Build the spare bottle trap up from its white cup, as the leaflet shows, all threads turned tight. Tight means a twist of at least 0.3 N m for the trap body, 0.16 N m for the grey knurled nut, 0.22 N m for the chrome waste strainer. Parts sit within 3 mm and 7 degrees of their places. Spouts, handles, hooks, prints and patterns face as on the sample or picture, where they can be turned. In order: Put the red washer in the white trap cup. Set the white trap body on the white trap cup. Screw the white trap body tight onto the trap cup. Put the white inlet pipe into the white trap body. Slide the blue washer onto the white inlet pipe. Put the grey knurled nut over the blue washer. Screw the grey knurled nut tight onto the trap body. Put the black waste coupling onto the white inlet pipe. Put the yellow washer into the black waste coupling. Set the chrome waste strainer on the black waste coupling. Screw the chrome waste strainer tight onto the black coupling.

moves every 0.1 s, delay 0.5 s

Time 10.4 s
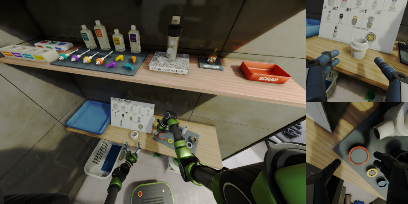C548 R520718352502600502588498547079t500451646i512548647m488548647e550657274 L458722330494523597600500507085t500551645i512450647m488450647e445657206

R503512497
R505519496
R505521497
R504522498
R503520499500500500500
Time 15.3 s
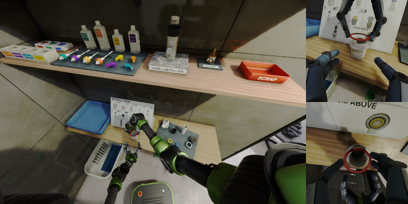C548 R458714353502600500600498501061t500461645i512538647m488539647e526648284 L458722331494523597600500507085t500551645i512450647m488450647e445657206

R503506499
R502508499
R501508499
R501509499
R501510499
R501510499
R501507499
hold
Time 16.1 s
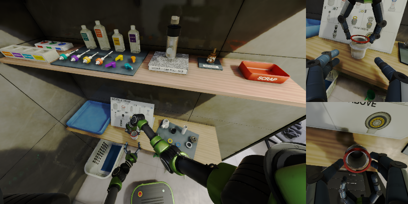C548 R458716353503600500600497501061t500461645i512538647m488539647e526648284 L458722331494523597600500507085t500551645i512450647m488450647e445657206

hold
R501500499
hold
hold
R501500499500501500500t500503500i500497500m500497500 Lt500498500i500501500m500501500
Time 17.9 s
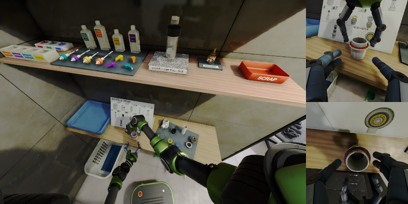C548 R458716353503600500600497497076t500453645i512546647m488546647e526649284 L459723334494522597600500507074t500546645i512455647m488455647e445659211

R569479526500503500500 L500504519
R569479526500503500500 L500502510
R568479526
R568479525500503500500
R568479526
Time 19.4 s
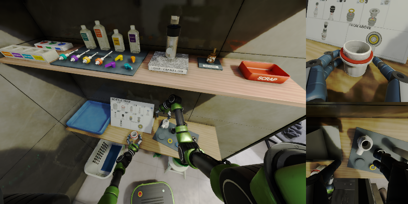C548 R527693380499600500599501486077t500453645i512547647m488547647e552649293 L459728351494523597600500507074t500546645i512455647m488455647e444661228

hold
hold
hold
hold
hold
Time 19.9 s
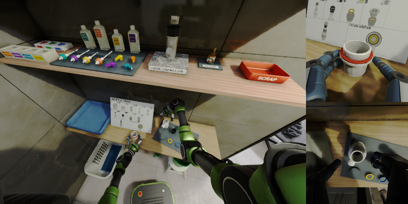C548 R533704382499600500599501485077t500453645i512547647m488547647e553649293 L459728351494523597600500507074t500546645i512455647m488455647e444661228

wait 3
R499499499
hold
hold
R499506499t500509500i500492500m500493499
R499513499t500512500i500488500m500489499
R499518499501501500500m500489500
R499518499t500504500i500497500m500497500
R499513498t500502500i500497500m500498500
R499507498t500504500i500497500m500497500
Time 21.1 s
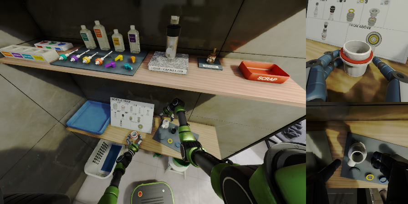C548 R532705382499600500599501485075t500454645i512546647m488546647e553649293 L459728351494523597600500507074t500546645i512455647m488455647e444661228

R500502499500500500500t500509499i500493499m500493499
R500500499t500500501i500499500m500498500
Rt500497500i500501500
hold
Rt500505500i500496500m500496500 Lt500496500i500504500m500504500
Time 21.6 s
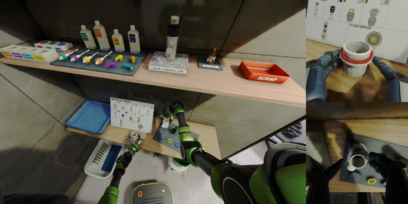C548 R532711382499600500599501484054t500464645i512535647m488536647e553649293 L459728351494523597600500507074t500546645i512455647m488455647e444661228

Rt500512500i500488500m500488500 Lt500488500i500512500m500512500
Rt500504500i500497500m500497500 Lt500488500
Rt500502500i500498500m500498500 Lt500488500i500512500m500512500
Rt500502500i500498500m500499500 Lt500496499i500503499m500503499
Rt500507498i500494499m500495499 Lt500485497i500510498m500511498
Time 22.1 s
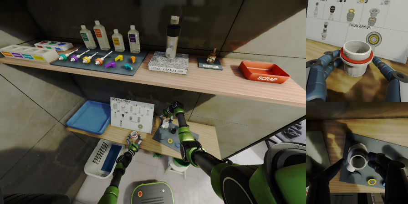C548 R532711382499600500599501484051t500465645i512533647m488533646e553649293 L459728351494523597600500507073t500546645i512455647m488455647e444661228

Rt500512497i500491498m500491498 Lt500473491i500519495m500520495
Rt500501500i500499500m500499500 Lt500470490i500522495m500524494
Rt500504499i500497499m500496499 Lt500469490i500525494m500527493
Rt500509497i500493498m500493498 Lm500528493
R500498499t500513496i500490497m500490497
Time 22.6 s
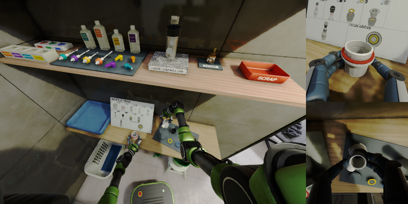C548 R532711382499600500599501484035t500474645i512526647m488527647e553649293 L459728351494523597600500507054t500536645i512465646m488465647e444661228

R500490499500499500500 L500500499
R500479499500498500500m500490498 L500502499
R500462499500495500500 L500503498
R499447499500491500500t500511497 L500504498
R497435498500488500500
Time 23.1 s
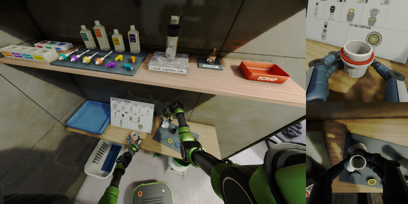C548 R532711382499600500599501484032t500476644i512525646m488526646e553649293 L459728351494523597600500507051t500533644i512466646m488465646e444661228

R493430496500486500500 L500504498
R484430492500485500500
R474433489500485500500
R460444483499485500500
R449457478499485499500
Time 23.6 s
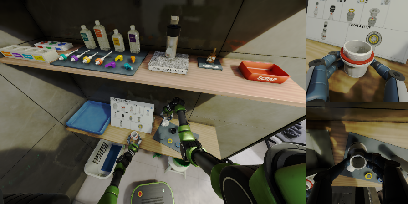C548 R532696383499600501600501492032t500476645i512525646m488526646e553648295 L459728351494522597600500507051t500533644i512466646m488465646e444661229

R439473474499485499500
R434486472499485500500
R431496471500485500500
R431502471500485501500
R431505471500485500500
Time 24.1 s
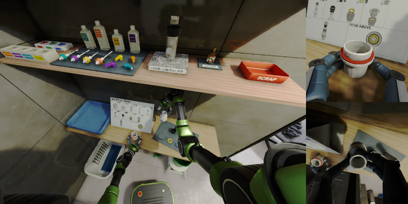C548 R520672378499600501599501512032t500476645i512525646m488526646e548645299 L459728351494522597600500507051t500533644i512466646m488465646e444661229

R431507471499485500500
R430508471500485500500
R431510471500485501500
R435519472500485501500
R441529474500485501500
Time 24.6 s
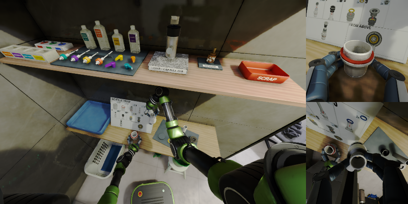C548 R494670367500600500595500533032t500476645i512525646m488526646e537645297 L459728351494522597600499507051t500533644i512466646m488465646e444661229

R453543480500486501500
R466551485500486501500
R480549491500489501500
R491540495500492500500
R497525497500495500500
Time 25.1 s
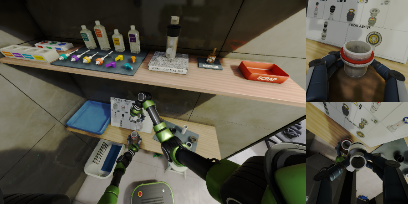C548 R467676357500600500586500551032t500476645i512525646m488526646e525643294 L459728351494522597600499507051t500533644i512466646m488465646e445661229

hold
hold
hold
hold
hold
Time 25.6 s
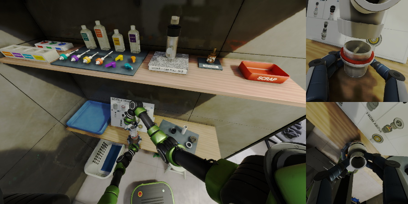C548 R458693353500600500577500563032t500476645i512525646m488526646e521641294 L459728351494522597600499507051t500533644i512466646m488465646e445661229

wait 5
R501500500
hold
hold
hold
R501502499500500499500
R502505498499500498500
R502507498
R501509498
R501509499500500499500
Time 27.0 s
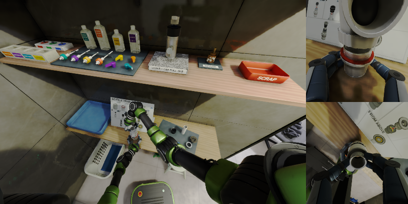C548 R458694353500600500577500564032t500476645i512525646m488526646e521641294 L459728351494522597600499507051t500533644i512466646m488465646e445661229

R501510499500503499500
R501507499501516499500
R501504499501532500500
R501501500502548500500
R501501500502558500500
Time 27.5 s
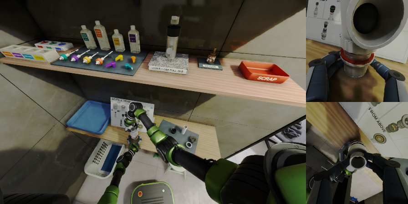C548 R458697352502600499577499564032t500476645i512525646m488526646e521641294 L459728351494522597600499507051t500533644i512466646m488465646e445661229

R501501500502563499500
R501501500501565500500
R501501500502562500500i500491498m500489497
R501500500502556500500
R500500499502539500500
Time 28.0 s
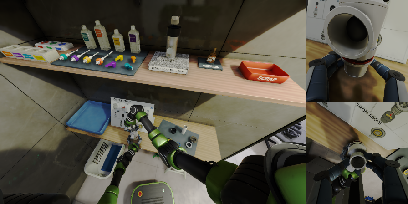C548 R458699353503600499596497526032t500476645i512524646m488526646e524646288 L459728352494522597600499506051t500533644i512466646m488465646e445661229

hold
hold
hold
hold
R500500499500501500500
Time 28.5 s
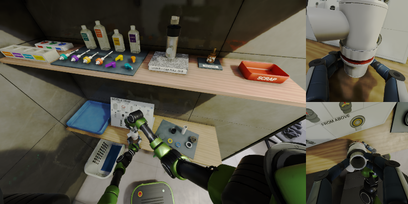C548 R458699353503600498585497447032t500476645i512524646m488526646e527651279 L459728352494522597600499506051t500533644i512466646m488465646e445661229

hold
hold
R500501499500500500500t500508498i500493498m500492497
R500501499500497500500t500503499i500498499m500497499
R500501499500485500500t500499500i500501500m500501500
R500500499499471500500t500498500i500502500m500502500 Lt500471491i500526493m500528492
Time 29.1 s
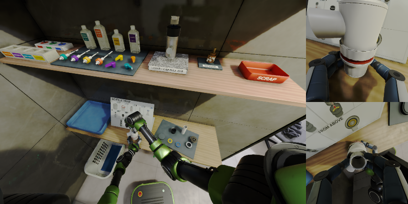C548 R458699353502600499582497443032t500476645i512525646m488526646e527652278 L459728352494522597600499506051t500533644i512466646m488465646e445661229

R500500499499460501500t500497500i500503500m500503500
R501499497499457501500t500496500i500504500m500505500
R504499486500468503500t500486500i500512500m500512500
R508498474501481504500t500479500i500519500m500519500
R516499465t500476500i500523500m500522500
R524499463t500483500
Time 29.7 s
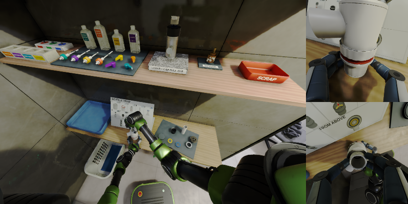C548 R458699353503600499593497464037t500473645i512527646m488528646e527651280 L459728352494522597600499506051t500533644i512466646m488465646e445661229

R532499469m500509500
R534502477
R521515488
R503527497
R486529505
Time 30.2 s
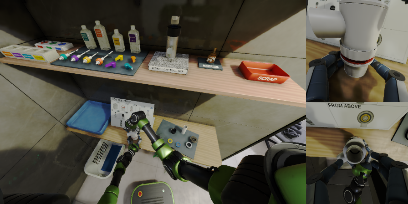C548 R461699345500600500600500492079t500451645i512547647m488548647e532654274 L459728351494522597600499506051t500533644i512466646m488465646e445661229

R477524512
R472514526
R474507540
R485502553
R502500558t500499501
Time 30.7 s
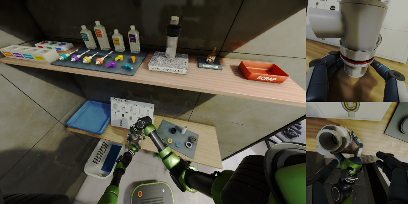C548 R469704339500600500600500493091t500445645i512553646m488554647e537657269 L459728352494522597600500507051t500533644i512466646m488465646e444661230

R523500553
R541499542
R554500522
R560500502
R555501478t500502500
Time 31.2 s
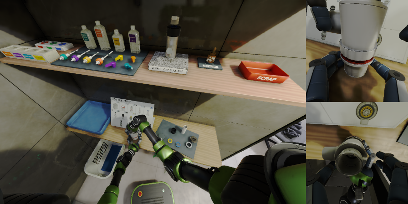C548 R460709354500600499600500493091t500445645i512553646m488554647e528650283 L459728352494522597600499506051t500533644i512466646m488465646e445661229

R545500461
R525500447
R506500441t500502500
R483501444t500502500
R465501453
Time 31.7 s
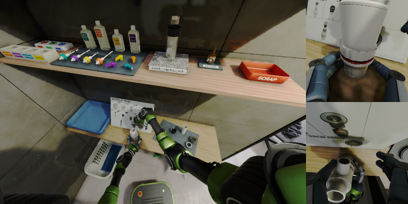C548 R477709363499600500600501493093t500443646i512553646m488554647e536652284 L459728351494522597600499506051t500533644i512466646m488465646e445661229

R450500472
R442500492
R444500515t500498500
R452499533
R470499548
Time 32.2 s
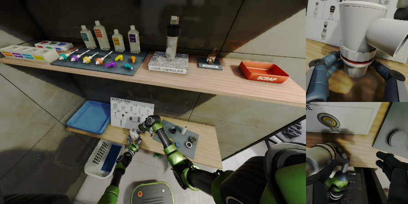C548 R482709344499600500600501492090t500446646i512553646m488554647e542659267 L459728352494522597600500506051t500533644i512466646m488465646e444661229

R490499556t500497499
R514499556
R533499549
R549500531t500499500
R558500512
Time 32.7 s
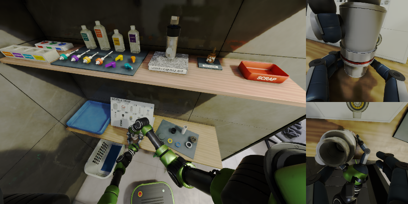C548 R461710347500600500600500493090t500446646i512553646m488554647e531653278 L459728352494522597600499506051t500533644i512466646m488465646e445661230

R558500488t500501500
R551501469
R535501452t500503501
R518501444t500503501
R500500449t500503501
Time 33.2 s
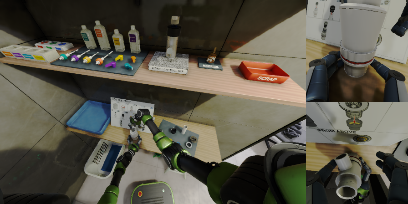C548 R470710364500600500600500493094t500443645i512553646m488554647e532649287 L459728351494522597600499506051t500533644i512466646m488465646e445661229

R490500460t500503500
R488500476t500502500
hold
Rt500499500
hold
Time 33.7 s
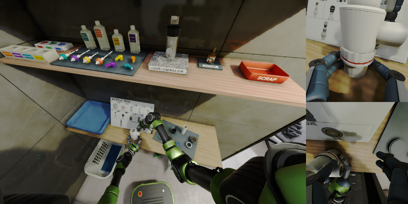C548 R485710350499600500600501492092t500444646i512553646m488554647e542658270 L459728351494522597600500506051t500533644i512466646m488465646e444661229

Rt500498500
hold
R500497500500499500500t500503500i500495500m500496500
R502483501500492500500t500504500i500494500m500495500
R501470500501485500500t500504500m500495500
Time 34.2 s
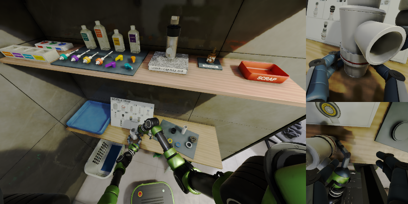C548 R482710342500600500600500492089t500447646i512553646m488554647e543659266 L459728352494522597600499506051t500533644i512466646m488465646e445661229

R488468493501479500500t500504500i500494500m500495500
R472476485500476500500t500504500m500495500
R458487486500475500500t500501500i500499500m500499500
R453494494499475500500t500505500i500496500m500496500
R454497509500478500500t500502500i500499500m500498500
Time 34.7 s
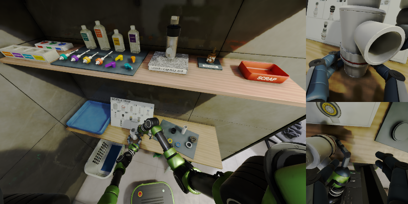C548 R482708343500600500600500496083t500449646i512549646m488550647e542658268 L459728352494522597600499506051t500533644i512466646m488465646e445661229

R459498522500482500500t500504500i500496500m500496500
R467498533t500500499i500500501m500499500
R477499538500494500500
R487503531t500499500i500501500
R495507518
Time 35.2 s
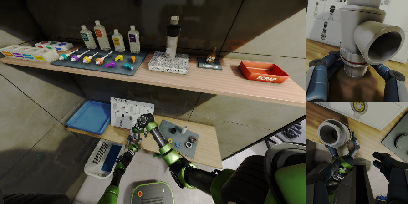C548 R470701340500600500596500528073t500454646i512544646m488545647e534655275 L459728352494522597600499507051t500533644i512466646m488465646e445661230

R499513507
R500516501
R500514500 Lt500472492
hold
hold
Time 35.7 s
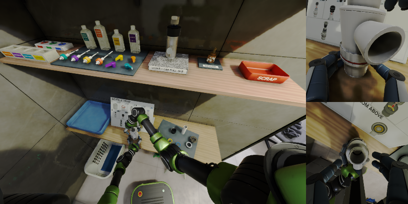C548 R459701351500600500591500541071t500455645i512544647m488544647e525646288 L459728351494522597600499506051t500533644i512466646m488465646e445661229

hold
hold
R501500499500501501500t500504500i500496500m500496500
Rt500512500i500488500m500488500
R501499499500502500500t500512500i500488500m500488500
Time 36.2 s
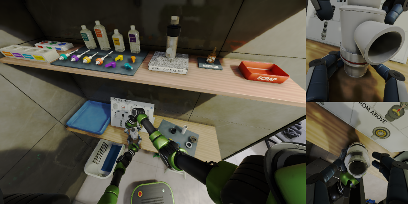C548 R458706353500600500591500541072t500455646i512544647m488544647e524645289 L459728351494522597600499506051t500533644i512466646m488465646e445661229

R501499500500503500500t500511500i500489500m500489500
R501499500500509500500t500506499i500496499m500496499
R501499500500516500500t500515496i500490498m500489498
R501499499500523500500t500524493i500483496m500482496
R500499500500527500500m500482496
R500499499500529500500t500525493i500480496m500479495
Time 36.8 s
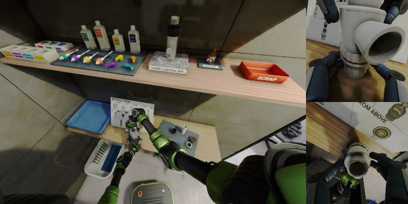C548 R458706353500600500592500540054t500463646i512535647m488535647e524646289 L459728351494522597600499506051t500533644i512466646m488465646e445661229

R501499500500529501500t500524493
R501499499500529501500
R500499500500528501500
R500499499501521500500
hold
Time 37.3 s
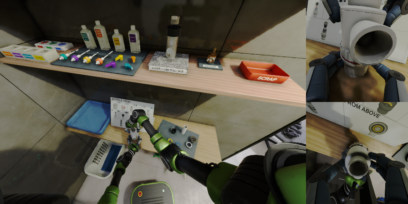C548 R459706353500600500599500515051t500466645i512534646m488535647e527649285 L459728351494522597600500506051t500534645i512467646m488465646e445661229

hold
R500499499500502501500
hold
hold
R500499500500502501500t500518496i500485497m500484497
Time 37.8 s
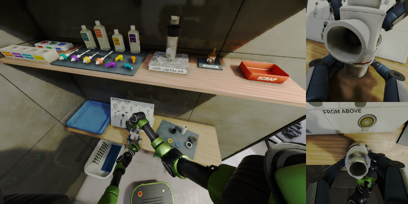C548 R459706353500600500598500480051t500466645i512534646m488535647e528651280 L459728351494522597600500506050t500533644i512466646m488465646e445661229

Rt500506499i500495499m500494499
R500499499500503500500t500499500i500501500m500501500
R500497499500503500500t500498500i500502500m500502500
R500490499t500497500i500503500m500503500
R501479499t500496500i500504500m500503500
R503463499t500493500i500506500m500505500
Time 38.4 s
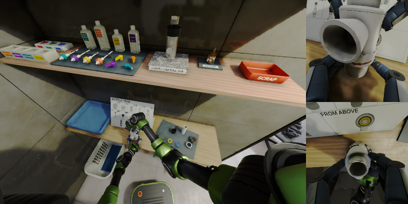C548 R458706353500600500598500478052t500466645i512534647m488536647e528651280 L459728351495522597600500506050t500533644i512467646m488465646e445661229

R508452500500501500500i500505500m500503500
R525455501i500503500
R544467503500502500500
R560483504
R568493505t500500501
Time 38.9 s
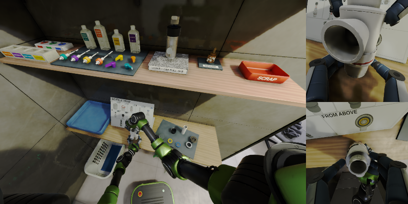C548 R458702353500600500597500475060t500462645i512538647m488539647e528651280 L459728351494522597600500506050t500533644i512467646m488466646e445661229

R571500505500501500500
R572502505
R572503505500502500500
R572503505
R572503505
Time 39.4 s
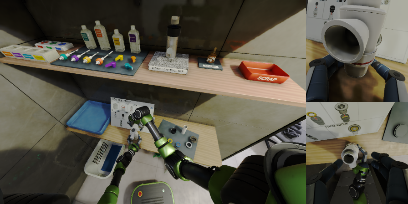C548 R472689354499600500596501474067t500457645i512542647m488542647e535654278 L459728352494522597600500506050t500533644i512467646m488466646e445661229

R572503505500501499500
R572502505500501499500
R572503504500502499500
R572502505
R572503505
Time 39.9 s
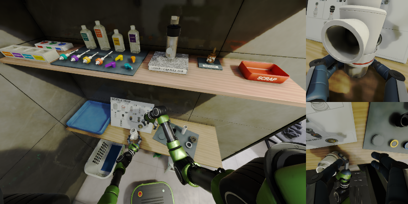C548 R500690356499600501596501472067t500457646i512542647m488542647e546658272 L459728352494522597600500506050t500533644i512467646m488466646e444661229

R572503505500501500500
R571503505500502500500
R571502505
R571503505
R569504504500501499500
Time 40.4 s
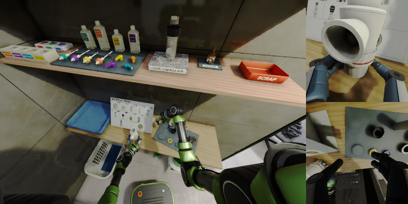C548 R532691359499600501595501470067t500457646i512542647m488542647e553658270 L459728352494522597600500506050t500533644i512467646m488466646e444661229

R563507504
R547512503500501499500
R530517501
R514515500
hold
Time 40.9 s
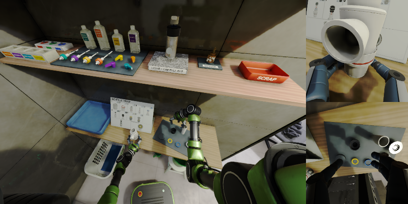C548 R557692361499600501595502468067t500457646i512542647m488542647e560657273 L459728352494522597600500506050t500533644i512467646m488466646e444661229

hold
hold
hold
hold
hold
